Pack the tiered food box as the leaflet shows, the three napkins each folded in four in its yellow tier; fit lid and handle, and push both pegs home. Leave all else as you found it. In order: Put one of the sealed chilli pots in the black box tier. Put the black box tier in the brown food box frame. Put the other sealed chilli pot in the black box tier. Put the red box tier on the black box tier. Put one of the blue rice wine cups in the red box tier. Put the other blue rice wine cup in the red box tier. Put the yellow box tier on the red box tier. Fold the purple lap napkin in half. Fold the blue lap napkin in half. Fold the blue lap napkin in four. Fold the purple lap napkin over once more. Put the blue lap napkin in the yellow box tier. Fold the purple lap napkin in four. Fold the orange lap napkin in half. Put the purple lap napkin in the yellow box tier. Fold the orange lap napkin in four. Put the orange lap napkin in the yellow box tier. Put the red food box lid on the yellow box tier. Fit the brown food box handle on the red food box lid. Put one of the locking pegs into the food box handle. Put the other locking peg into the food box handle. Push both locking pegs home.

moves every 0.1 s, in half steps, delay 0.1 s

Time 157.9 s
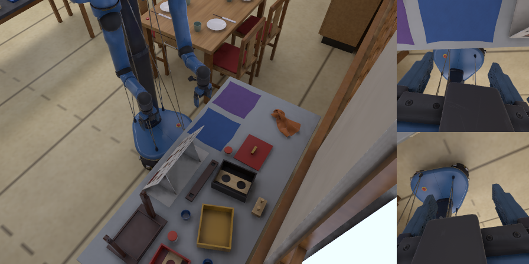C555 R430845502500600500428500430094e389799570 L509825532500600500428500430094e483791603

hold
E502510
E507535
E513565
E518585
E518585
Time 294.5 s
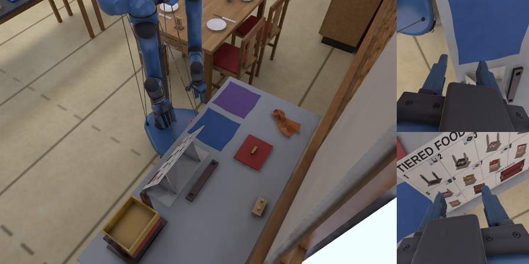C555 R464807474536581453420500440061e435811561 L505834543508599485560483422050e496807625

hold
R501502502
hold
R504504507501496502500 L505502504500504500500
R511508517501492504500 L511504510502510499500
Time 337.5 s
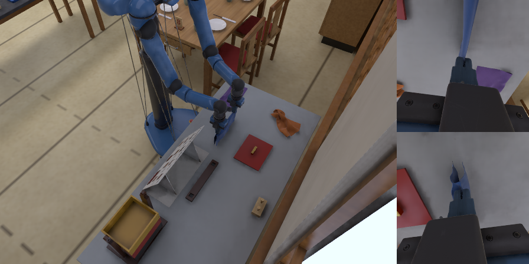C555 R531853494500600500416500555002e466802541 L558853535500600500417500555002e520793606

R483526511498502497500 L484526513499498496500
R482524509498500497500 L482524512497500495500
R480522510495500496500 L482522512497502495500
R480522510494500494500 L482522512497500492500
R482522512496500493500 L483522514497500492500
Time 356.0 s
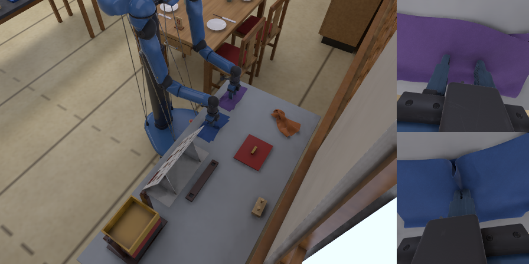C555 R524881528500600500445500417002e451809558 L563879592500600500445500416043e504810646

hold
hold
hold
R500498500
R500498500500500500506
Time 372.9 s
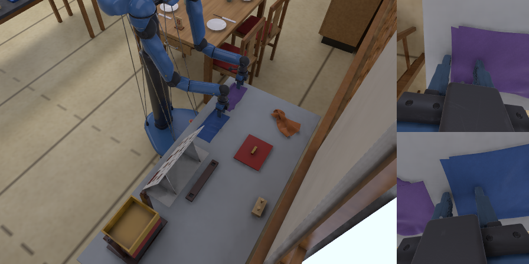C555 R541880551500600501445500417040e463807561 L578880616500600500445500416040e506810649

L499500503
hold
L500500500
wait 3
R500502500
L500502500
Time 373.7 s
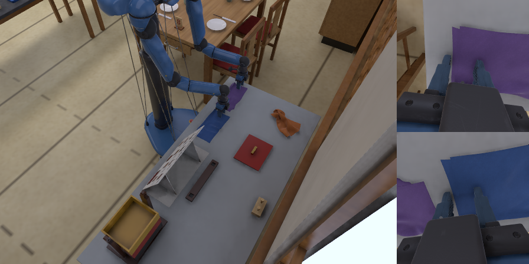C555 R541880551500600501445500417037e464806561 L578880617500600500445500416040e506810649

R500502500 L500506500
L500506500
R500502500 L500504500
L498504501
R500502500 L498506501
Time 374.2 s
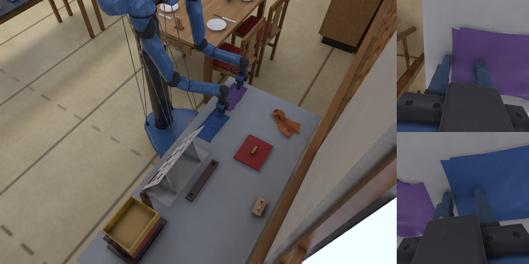C555 R541881551500600501445500417037e464806561 L579881617500600500445500416040e506810649

L498506501
R500502500500500500496 L497506499500502500493
R499502498
R498502497500500500492 L496506498501500502490
L495506496
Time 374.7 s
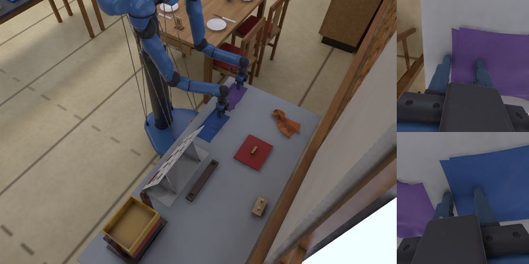C555 R541882551500600501445500416037e464806560 L578882616500600500444500417040e506810649

R498500497500500500495 L494506494500500500490
R497502495 L495506496502500499495
R498502497500500500495 L495506496502500499490
R498504497 L496506498
R498504497500500500496 L496506498501500502497
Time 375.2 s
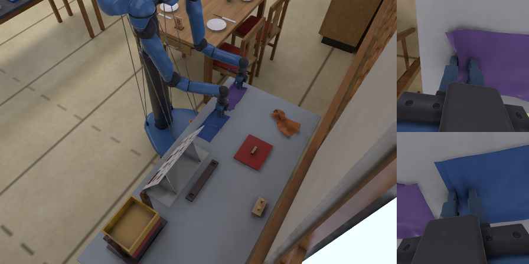C555 R540882550500600500445500417021e463807560 L578882615501600500445500417019e506810649

R497506495 L495506496
R497506495500500500496 L495506496500500500496
R497506495 L495508496
R497506495500500500497 L495506496501500502497
R497506495 L495506496
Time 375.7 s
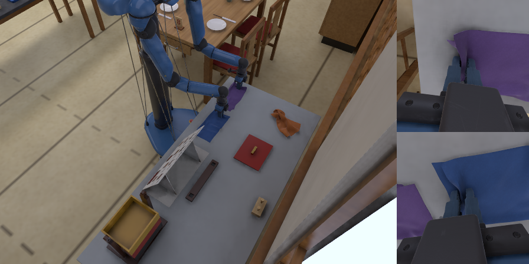C555 R540882549500600500445500416009e462807560 L577882614500600500445500417009e506810648

R497506495501500502497 L497508495500500500497
L495508496
R498506497500500500495 L494506494
R497506495 L494506494
hold
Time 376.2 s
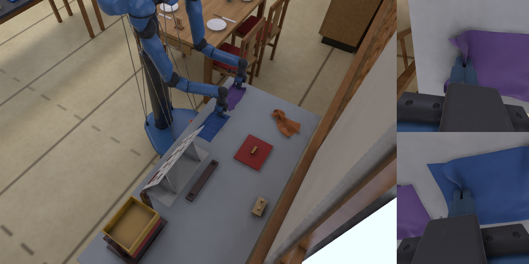C555 R539882548500600500445500416002e462807560 L576882613501600500445500416003e505810649

R496506498
hold
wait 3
L499502498
R499502498 L498500497
R499500498 L498494497
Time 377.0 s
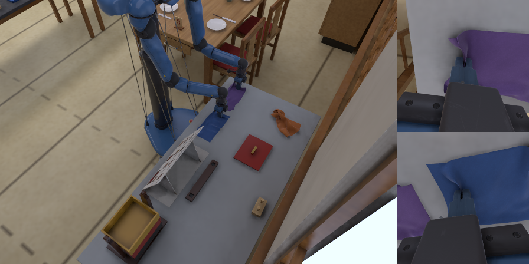C555 R539882547500600500445500416002e461807560 L576882613500600500445500417003e505811648

R500496500 L499490498
R500492500 L499486498
R500488500 L499484498
R498490501 L499484498
R498492501 L499486498
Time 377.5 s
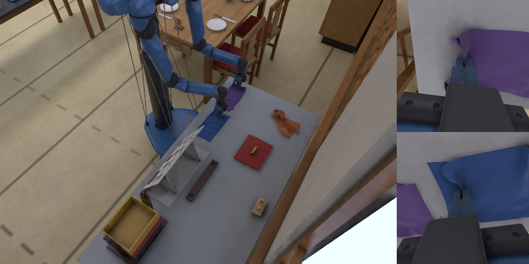C555 R539880547500600500445500416002e461807560 L575878612500600500445500417003e505811649

R500494500 L500492500
R500494500 L500494500
hold
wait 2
R500500500
hold
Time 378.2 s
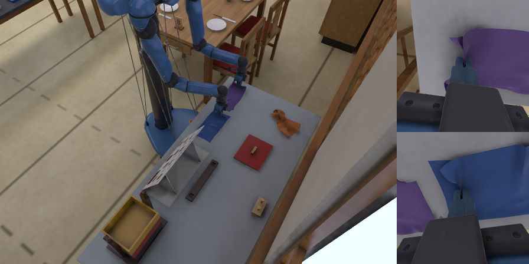C555 R539879547500600500445500416002e461807560 L575877612500600500445500417003e504811649

R501502502
hold
R502504503
R503504505500500500510
R503504505500500500506
R503504505500500500515
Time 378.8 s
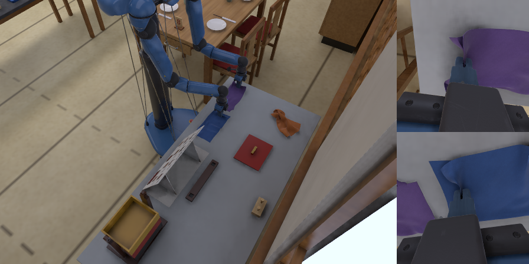C555 R539879548500600500445500416002e461807560 L575877612500600500445500417003e504811649

R503502505
R502498503500500500524
R502496503498500501500
R502494503498502501530
R502492503498502501500
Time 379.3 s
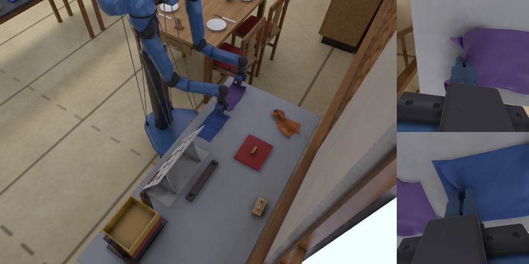C555 R540880549499600500445499416017e462807560 L575877612500600500445500417003e504811649

R502494503498500501509
hold
R499500503498500501500
R498504501
R499506498
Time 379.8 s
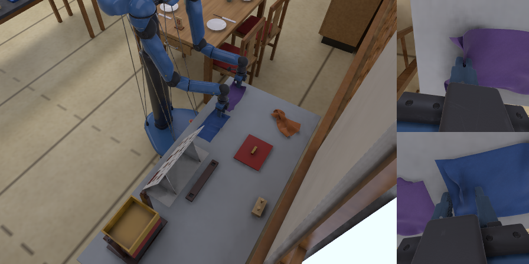C555 R541879550498600498445498417041e463807561 L575877612500600500445500417003e504811649

R499506498
R500504500
hold
hold
R501502502
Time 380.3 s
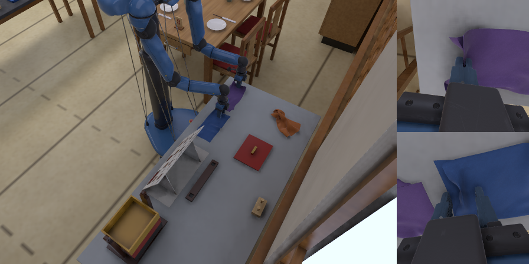C555 R540880550498600498445497417041e463806561 L575877612500600500445500417003e504811649

R502502503500500500503
R503500505
R503502505
R502504503
R501504502
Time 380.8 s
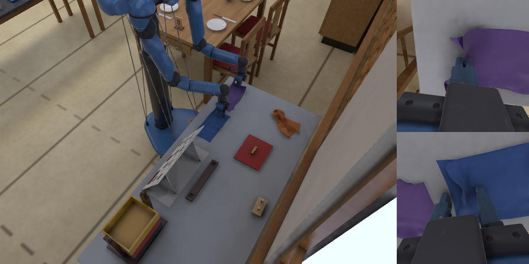C555 R541881551498600498445497417044e464806561 L575877612500600500445500417003e504811649

R501502502
R501502502
hold
hold
hold
R500502500
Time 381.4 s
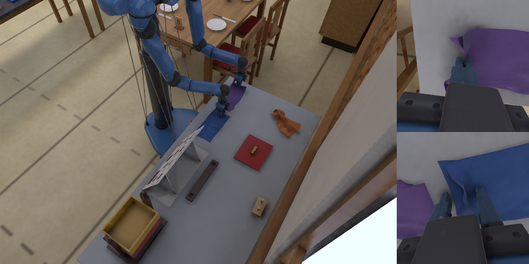C555 R541881551498600498445497417044e465806561 L575877612500600500445500417003e504811649

R499504498
R499504498
R498506501
hold
hold
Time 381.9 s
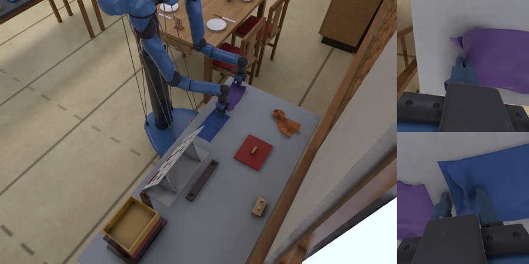C555 R541882551498600498445497417044e465806561 L575877612500600500445500417003e504811649

hold
L500498500
R497506499500500500496
R496506498 L500500500
R495504496500500500491
R494504494
R497506495503500501494
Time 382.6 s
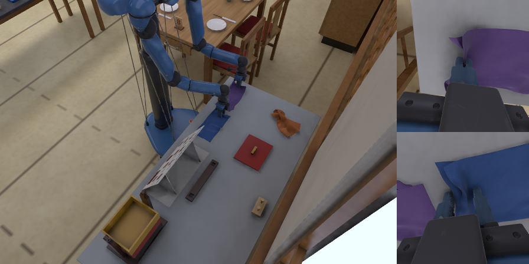C555 R541882551499600497445497417035e464806561 L575876612500600500445500417003e504811649

R494506494
R495506496500500500495
R495506496
R495506496500500500496
R494506494
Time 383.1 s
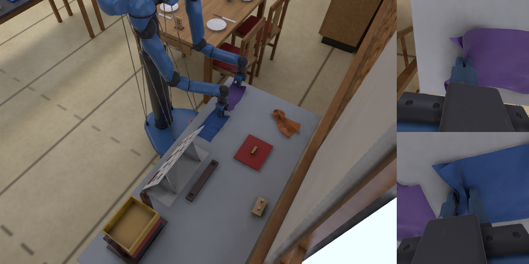C555 R540882550499600498445498417023e464806561 L575876612500600500445500417003e504811649

R494508494501500502495
R494508494
R494506494500500500495
R494506494
R494508494500500500497
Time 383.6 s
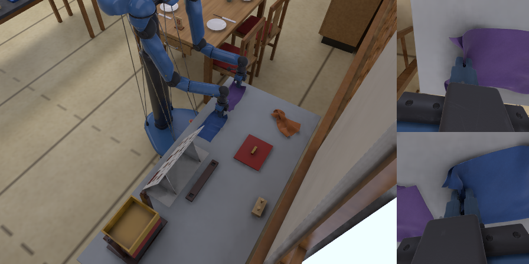C555 R540882548499600498445498417011e463807560 L575876612500600500445500417003e504811649

R494508494
R492506495
R491506494
hold
hold
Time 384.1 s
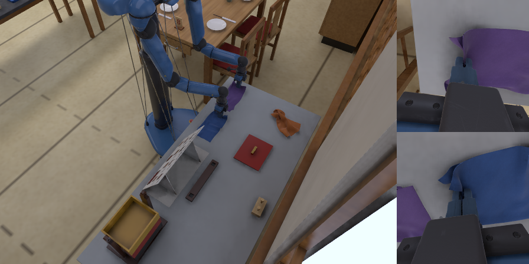C555 R539882547499600498445498417007e462807560 L575876612500600500445500417003e504811649

hold
R497508499
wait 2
R499500498
R496498498
R496494498503500501495
R497488499
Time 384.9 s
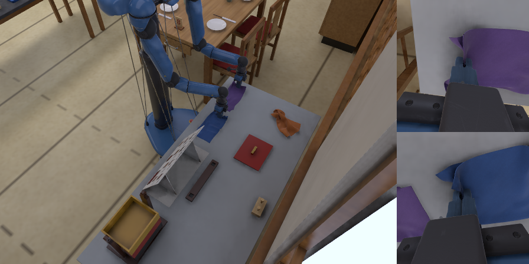C555 R538882547499600498445498417005e462807560 L575876612500600500445500417003e504811649

R500486500502500499500
R500486500
R499488498502500499500
R499490498
hold
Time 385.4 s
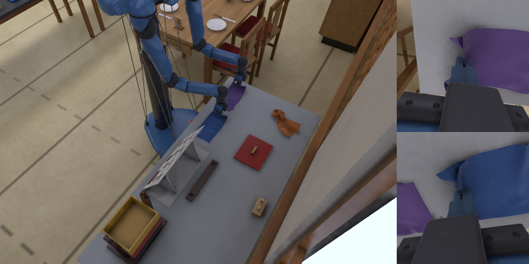C555 R538878546499600500445500417003e461807560 L575876612500600500445500417003e504811649

hold
hold
R500492500503500498500 L498494497503500498500
R499486498507500496500 L496488493507500496500
R496480498508500495500 L495484492510500493500
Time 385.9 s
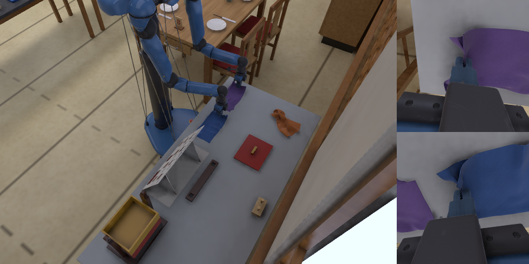C555 R538876546501600502445502417003e460807560 L575876612501600501445502417003e504811649

R496474498510500493500 L491480489512500492500
R498468497512500492500 L490476488514500493500
R498466497513500491500 L491476487516500492500
R498466497513498491500 L492476484517500489500
R498466497515498490500 L489478483517500489500
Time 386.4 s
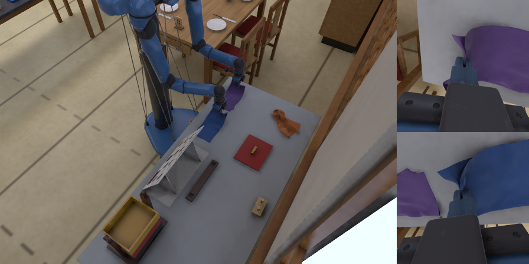C555 R537868545508599512445515418003e456809559 L573870608509599514446517418003e503811648

R496470493515500490500 L487480480515500490500
R495474492517502489500 L486484478515500490500
R493478490517500489500 L486486478515500490500
R493482490517500489500 L485488477516500492500
R492484488517500489500 L485490477516500492500
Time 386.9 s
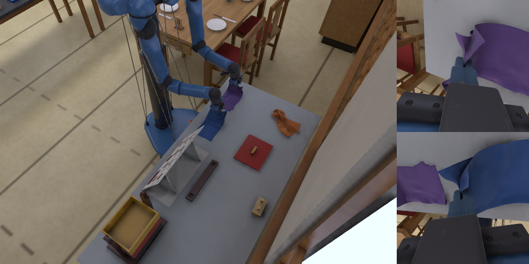C555 R536861543518595527448532421003e452809558 L569865603519594529448535422003e503810645

R492486488517500489500 L485492477515500490500
R492488488517500489500 L486490475515500490500
R491488487517500489500 L485490477515500490500
R492488488515500490500 L486490478513500491500
R493490490513500491500 L487492480513500494500
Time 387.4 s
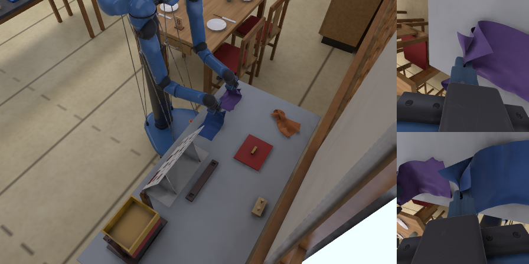C555 R534857540529586542453551428003e448810556 L564862595529586543453552429003e505809638

R495492492513500494500 L489494483511500495500
R497494495509500496500 L492494488507500496500
R498496497 L497496495
hold
L498500501500500500500
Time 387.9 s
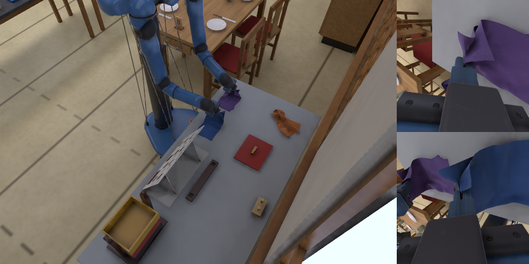C555 R533856538532582548455557432003e448810555 L562861593531582548455557432003e506809635

hold
hold
hold
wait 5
R500500500502500499500
hold
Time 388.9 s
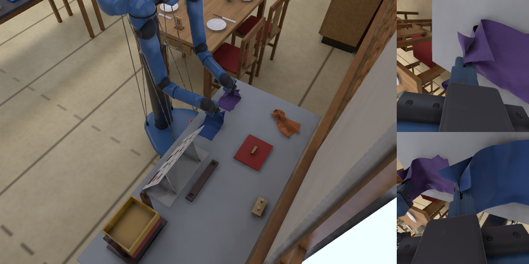C555 R533856538532582548455557432003e448810555 L562861593531582548455557432003e505809635

R497504495498500501500 L497502495
R492508488497500502500 L493506490
R488512482497500502500 L491508487
R486514478495500503500 L488510482
R482518473493500504500 L486512478
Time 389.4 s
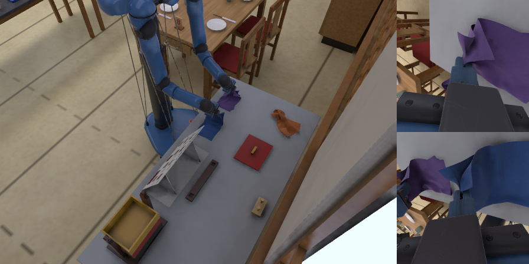C555 R531858535530583546454555431003e448810555 L561863591531582548455557432003e506808633

R481520472492500503500 L485512477
R481520472492500503500 L485514477
R480520470492500505500 L485514477
R480520470490500507500 L485514477
R481522472490500507500 L485516477
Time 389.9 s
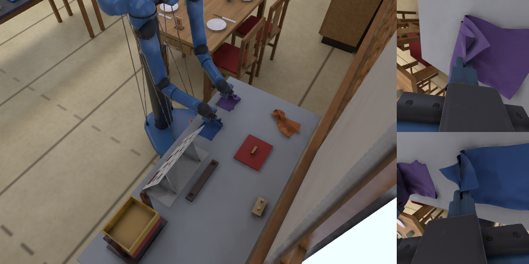C555 R525864527527588540452548427003e447810554 L556866584531582548455557432003e506807628

R481524472490500507500 L486518478497500499500
R481524472490500507500 L486518478496500501500
R482524473490500507500 L486518478497502502500
R482526473488500508500 L487520480497500502500
R482526473488500508500 L487522480497500502500
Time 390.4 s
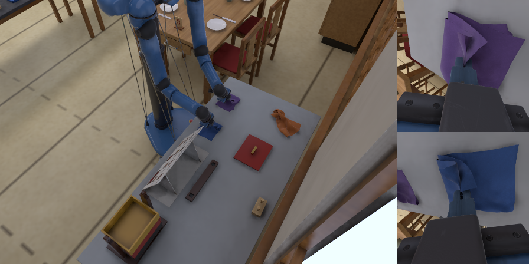C555 R521870520522592532450539423003e448810553 L553871578531583546454556431003e506806624

R484524475488500508500 L487520480495500503500
R486524478490500507500 L489518483495500503500
R487522484492500505500 L492518488495500503500
R491516489492500503500 L495514492
R494512494495500503500 L496510493497500502500
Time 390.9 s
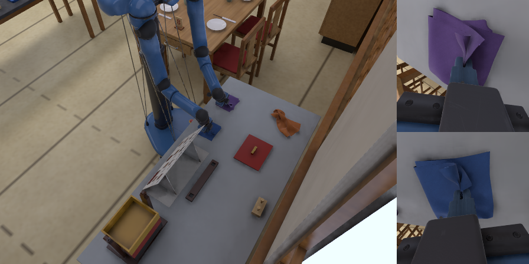C555 R516877514515596523447528420003e448809552 L550877574529585543453552429003e507804621

R497510495497500502500 L497508495
R499506496 L498506497498500501500
R499504498498500501500
hold
hold
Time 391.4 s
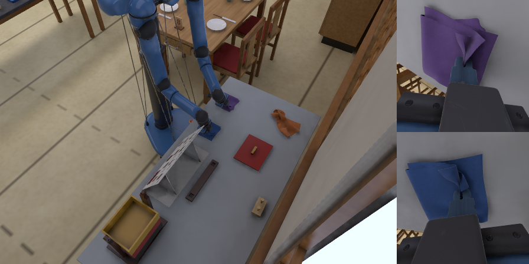C555 R516879512514597521447525419003e448809552 L549879572528586542452550428003e507804620

hold
R500498500500500500509 L500500500497500502504
R500498500498500501510 L499500498495500503508
R499498498498500501505 L499500498492500505500
R496498498497502502510 L498500497488500508512
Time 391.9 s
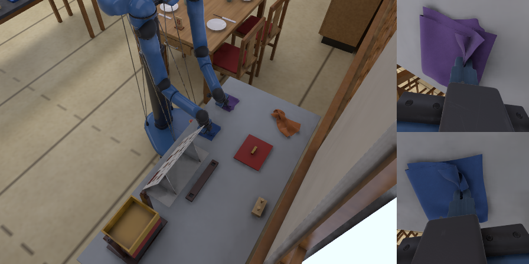C555 R516879512513597520447524419008e448809553 L549879572526589538451546426008e507805622

R497498495495502503500 L497498495485500510500
R497498495492500505506 L496498493482500512504
R495498492490500507500 L494500494482500512500
R493498490490500507503 L495500492483500511500
R492500488490500507500 L492500488483500511500
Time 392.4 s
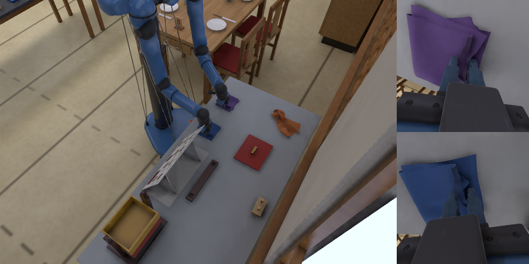C555 R514879511509599513445516418021e448810553 L548879570517595525447530421019e507806627

R490502485490500507500 L490502485482500512500
R488502482490500507500 L489502483480500510500
R488500482490500507500 L489500483482500512503
R488500482492500505500 L488500482482500512500
R489498483492500505503 L489498483483500511505
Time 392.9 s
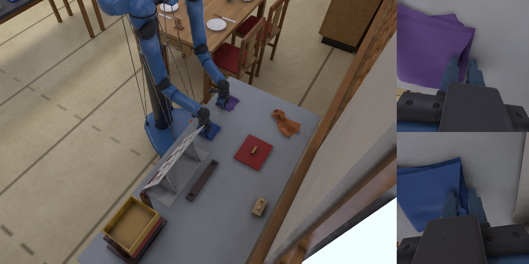C555 R511879506503600504445505417021e448810553 L545879566506600508445510417019e506808631

R491488487493500504500 L492488488488500508500
R495478492497500502504 L493478493493500504505
R496476493 L495474496497500502500
R496476498 L499476498498500501500
R500480500 L499482498
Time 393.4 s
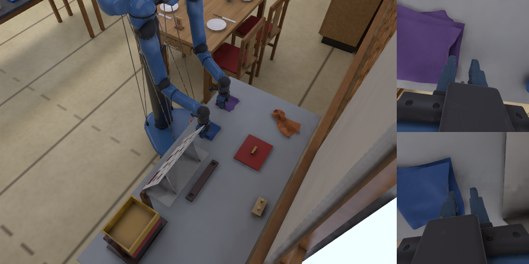C555 R509875503500600500445500417025e448810554 L543874564500600500445500417025e506808634

R500486500 L499486498
R500490500 L500492500
R500496500
hold
hold
R507500510498500501503 L507498510500500500503
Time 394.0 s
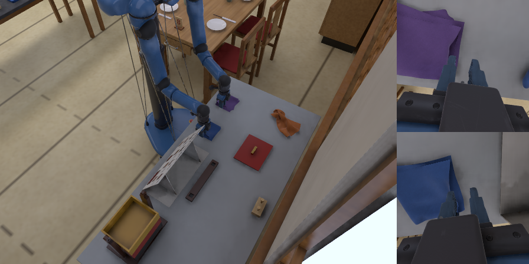C555 R509872503500600500445500417025e448810554 L543872563500600500445500417025e505808634

R513500520 L514498522
R518498531498502501500 L522500533498500501500
R524498540498502501504 L527500542497500502504
R528498546497502499500 L532498549
R530498550497504499500 L535498554498500501500
